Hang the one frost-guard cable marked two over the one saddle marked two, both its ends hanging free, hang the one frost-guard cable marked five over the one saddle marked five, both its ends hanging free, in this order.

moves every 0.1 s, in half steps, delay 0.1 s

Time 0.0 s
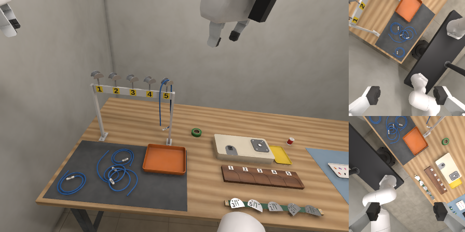C536 R527521344486598511565501576080e583539259 L419526348522597508554495416080e330531273

hold
R495508504501510504500 L504494491
R489522511504528507500 L509482479
R484532517507542511500 L514474467
R481538520508552514500 L515470463
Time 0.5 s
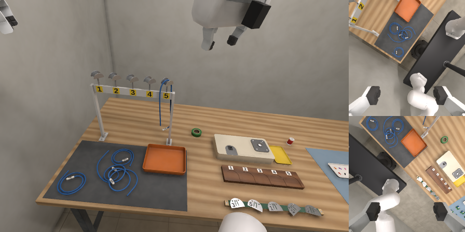C536 R524526346484597516578502563080e584540255 L420523344522597508554495416080e331531272

R479540522509558518500 L517470462
R479540522509560518500 L517470462
R481540520509560518500 L515472465
R481540520511558518500 L511476472
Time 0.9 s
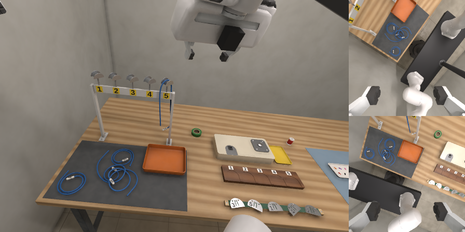C536 R520535351483594529597511522080e583542245 L424516336522597509554495416080e334530272

R481540522511558518500 L507486481
R479540522510558520500
R479542522510558522500 L500500500
R479544522510556522460
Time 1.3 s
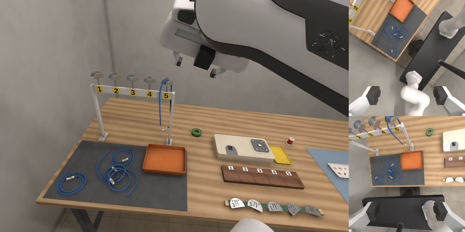C536 R515544356486589543594525478080e578543237 L424514333522597508554495416080e335530272

R477544523511554524460
R478544525511554526460
R479544522512554528460
R477544523510552530468
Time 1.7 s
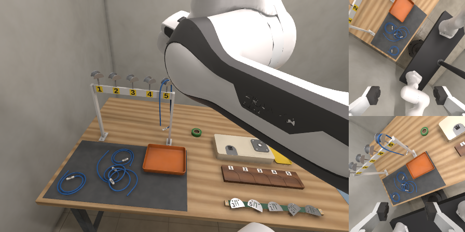C536 R510554361490583554570545444036e570541231 L425514333522597508554495416080e335530272

R477544523511550534500
R479544522513550534500
R479542522514550536500
R479540522514548538500 L500500500
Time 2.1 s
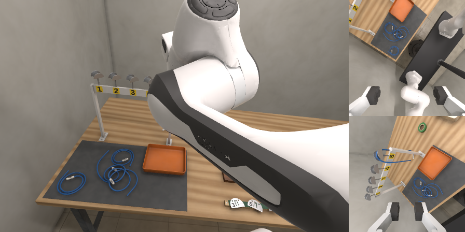C536 R505563366493576565529564429023e560540227 L425514333522597508554495416080e335530272

R481540522516546537500
R479540522516544537500
R478542527515542539500
R481544528515542539500
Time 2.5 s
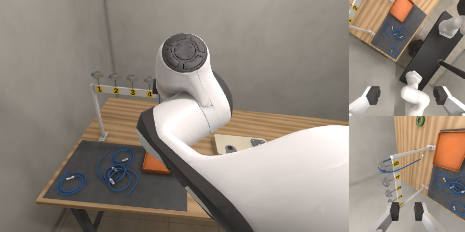C536 R501572371497566575483574435023e545537226 L425514333522597508554495416080e335530272

R484544531515542539500
R482546534515540541500
R482548540518538543500
R483548544518536545500
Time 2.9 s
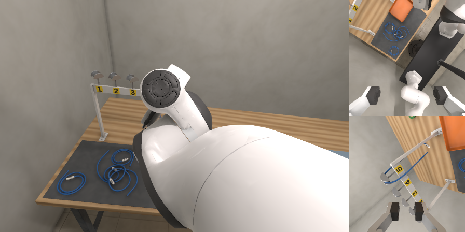C536 R497582379504556583441568457023e523536231 L425514333522597508554495416080e335530272

R485550550519534547500
R488550555519534547500
R487550559520530549500
R488550563521528548500
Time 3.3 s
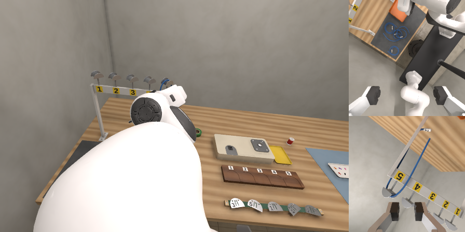C536 R494593391508545589411544486023e496541245 L425514333522597508554495416080e335530272

R491550567523528548500
R489550567523526548500
R492546560520522542500
R494534545515518531500
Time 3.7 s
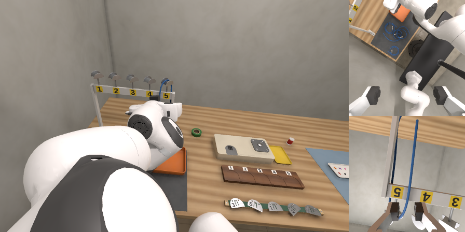C536 R492604406513534593401509511023e477554263 L425514333522597508554495416080e335530272

R497520526509510518500
hold
R501500502
hold
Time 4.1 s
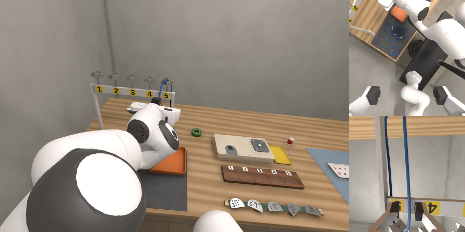C536 R492607409515531594401500516023e473558267 L425514333522597508554495416080e335530272

hold
hold
R501506518
R504512536
R507512542500502500500
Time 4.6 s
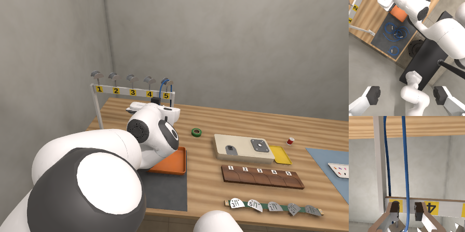C536 R492608412515531594401500516023e473559272 L425514333522597508554495416080e335530272

R505510534
R502510529
R505508526
R502504514
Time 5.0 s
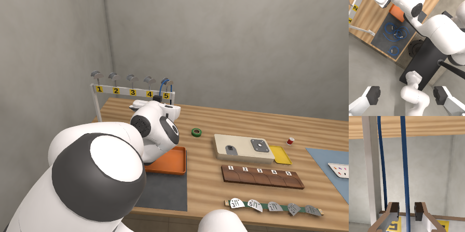C536 R493610419516531594401500516023e472561279 L425514333522597508554495416080e335530272

hold
hold
R500500500500500500478
hold
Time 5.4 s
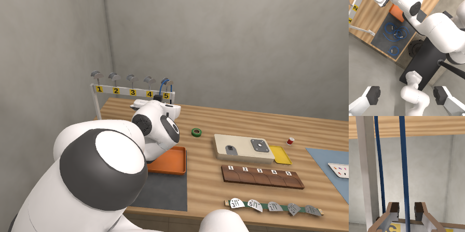C536 R493610420516531594401500516023e472561280 L425514333522597508554495416080e335530272

hold
hold
hold
hold
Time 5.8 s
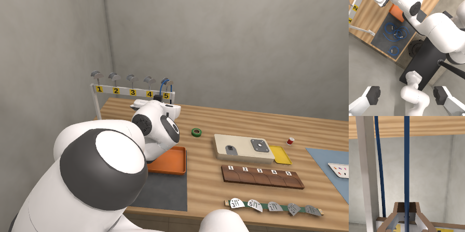C536 R493610420516531594401500516005e472561280 L425514333522597508554495416080e335530272

hold
hold
R497482482
R494460464
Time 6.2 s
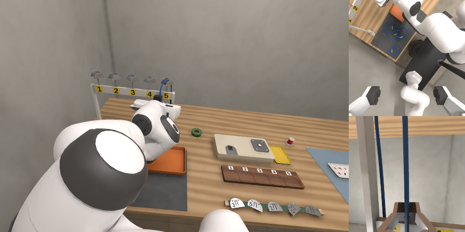C536 R493609419516531594401500516005e473560278 L425514334522597508554495416080e335530272

R493438460496500501500
R496424472490500503500
R498408484484500502500
R498400494480502503500
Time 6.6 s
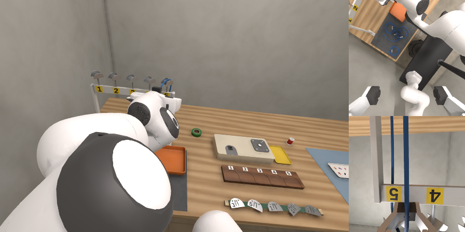C536 R492592412514537592401501515005e483548265 L425514333522597508554495416080e335530272

R500398500478504504500
R502396499477504506500
R502396501477508506500
R502396506477514506500
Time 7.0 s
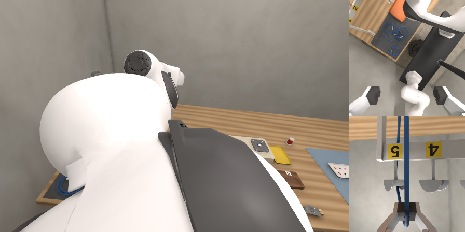C536 R492570413516554583402500519005e498537259 L425514333522597508554495416080e335530272

R501396510474518505500
R510402514475518507500
R532424533481516505500
R554448554486514504500
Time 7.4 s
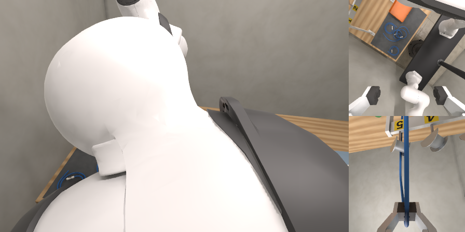C536 R495549417524568569405500532005e503534266 L425514333522597508554495416080e335530272

R568470568493512504500e530490579
R567486569497510503500
R524494556501506502500
R473496537501504502500
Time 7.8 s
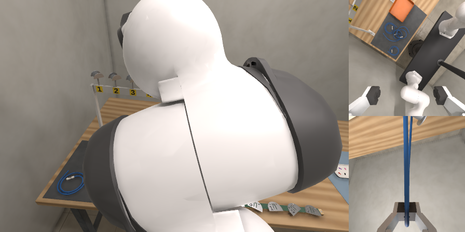C536 R507544431528572564408500540005e509533283 L425514333522597508554495416080e335530271

R425498512
R401504496
R395506487
R395504487
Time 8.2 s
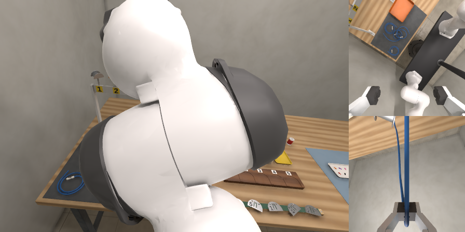C536 R488544431528572564409500541005e501537286 L425514333522597508554495416080e335530272

R395504487
R397502487
R410502489
R428502493
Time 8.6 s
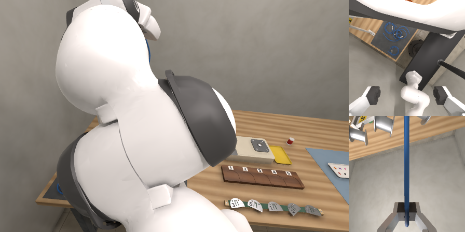C536 R466545429528572564409500541005e493544289 L425514333522597508554495416080e335530272

R443502495
R448502493500500500500
R453502494
R462500496
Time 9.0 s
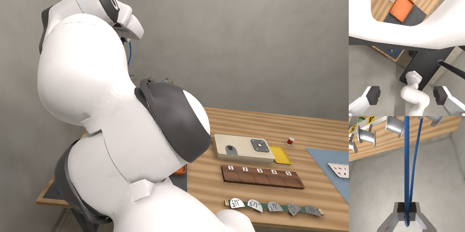C536 R454545427528572564409500541005e488548292 L425514333522597508554495416080e335530272

R479500498
R494500500
hold
hold
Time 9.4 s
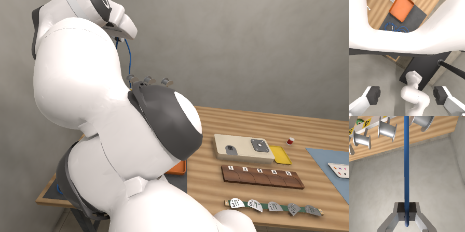C536 R451545427528572564409500541005e488550293 L425514333522597508554495416080e335530272

hold
hold
hold
hold
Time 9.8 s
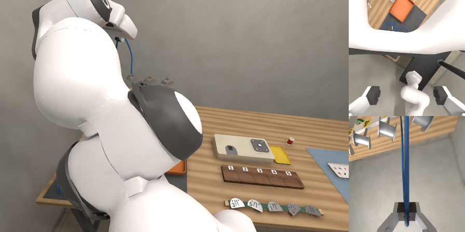C536 R451545427528572564409500541005e488550293 L425514333522597508554495416080e335530272

hold
hold
hold
hold
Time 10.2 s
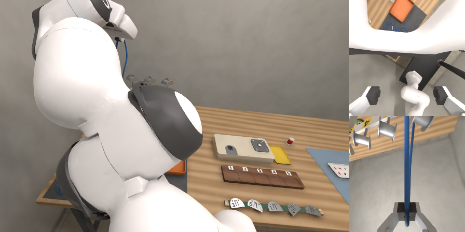C536 R451545427528572564409500541005e488550293 L425514333522597508554495416080e335530272

hold
hold
hold
hold
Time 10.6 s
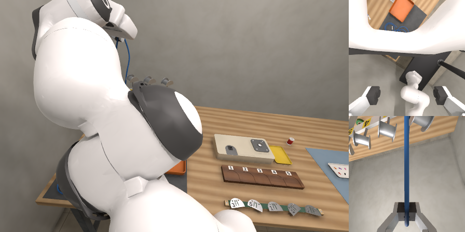C536 R451545427528572564409500541005e488550293 L425514333522597508554495416080e335530272

hold
hold
hold
hold
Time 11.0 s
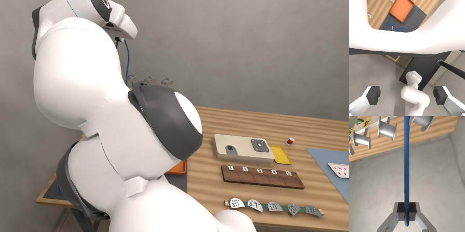C536 R451545427528572564409500541005e488550293 L425514333522597508554495416080e335530272

hold
hold
hold
hold
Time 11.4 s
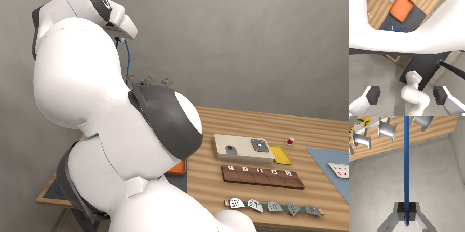C536 R451545427528572564409500541005e488550293 L425514333522597508554495416080e335530272

hold
hold
hold
hold
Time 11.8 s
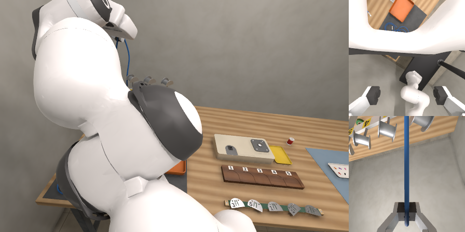C536 R451545427528572564409500541005e488550293 L425514333522597508554495416080e335530272

hold
hold
R483500482
R465502464e497494480
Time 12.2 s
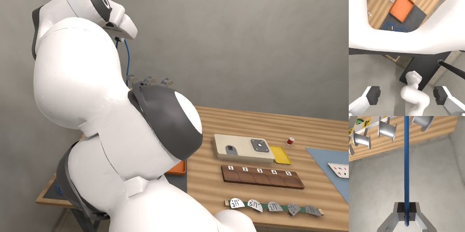C536 R450545426528572563409500541005e487549292 L425514333522597508554495416080e335530271

R449504452
R445510451
R446534455503500497500
R454558461507500496500
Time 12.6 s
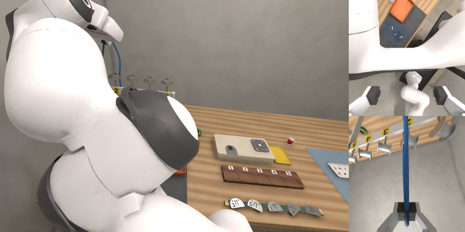C536 R438549415529571564409500541005e484549285 L425514333522597508554495416080e335530272

R465580470511500495500
R474592480512500492500
R477600485514498492500e475520453
R483600490517498493500
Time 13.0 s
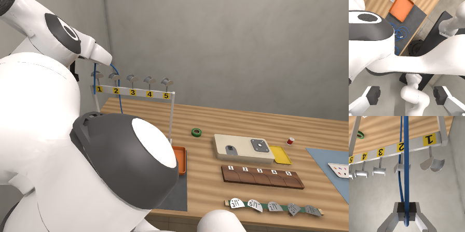C536 R432569410532563571409500541005e479552273 L424514333522597508554495416080e335530272

R491596496515496494500
R495590504515492494500
R503586512515490494500
R509584516515490494500
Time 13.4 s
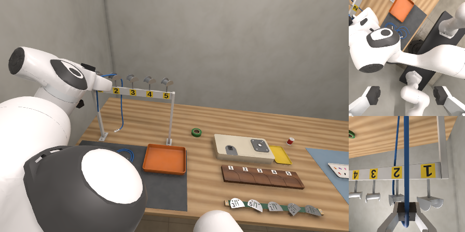C536 R431589411530552580407500536005e472560267 L425514333522597508554495416080e335530272

R514582521513488494500
R517578522513488494500
R515562519512490497500
R510546514510492497500
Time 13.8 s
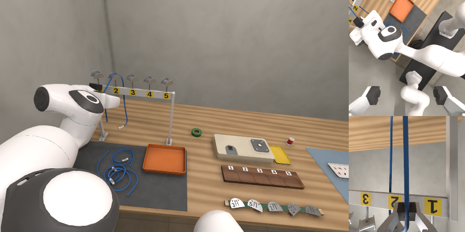C536 R434606415525543587404500528005e466570266 L425514333522597508554495416080e335530271

R506524507
hold
R498500501
hold
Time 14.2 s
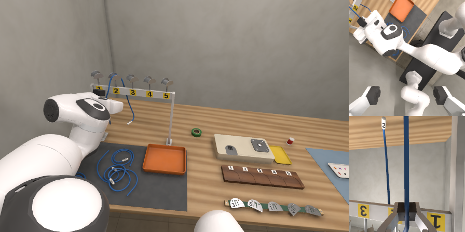C536 R434609416524541588404500526005e465572267 L425514333522597508554495416080e335530272

hold
hold
hold
hold
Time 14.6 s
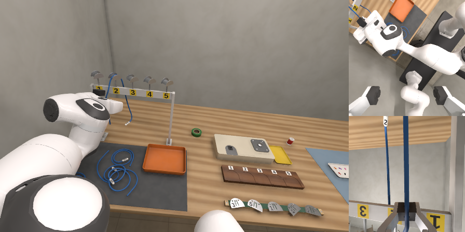C536 R434609416524541588404500526005e465572267 L425514333522597508554495416080e335530272

hold
hold
hold
hold
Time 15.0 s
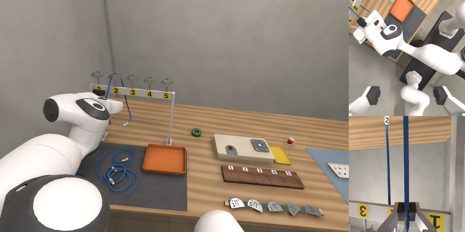C536 R434609416524541588404500526005e465572267 L425514333522597508554495416080e335530272

hold
hold
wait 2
R500500500500500500517
hold
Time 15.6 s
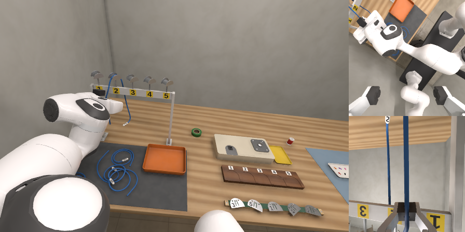C536 R434609416524541588404500526005e465572267 L425514333522597508554495416080e335530272

hold
hold
hold
hold
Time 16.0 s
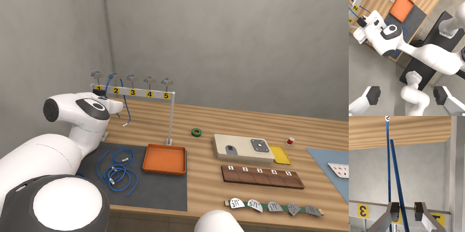C536 R434609416524541588404500526022e465572267 L425514333522597508554495416080e335530272

hold
hold
R494490477
R489480451
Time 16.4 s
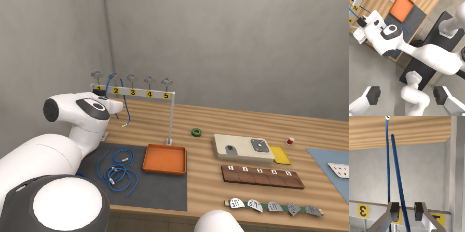C536 R434608415524541588404500526022e465572265 L425514333522597508554495416080e335530271

R486482425494496500500
R493496415487494499500
R501520415479490499500e546438450
R509544419473484499500
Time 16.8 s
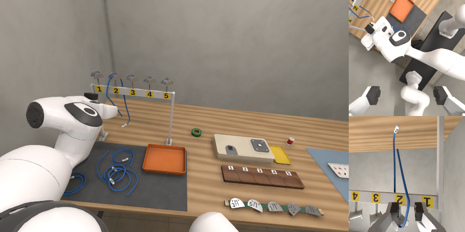C536 R432608397519549585402502521022e472562252 L425514333522597508554495416080e335530272

R517556427469484500500
R515560427467484501500
R515562434467484501500
R518568437467484501500
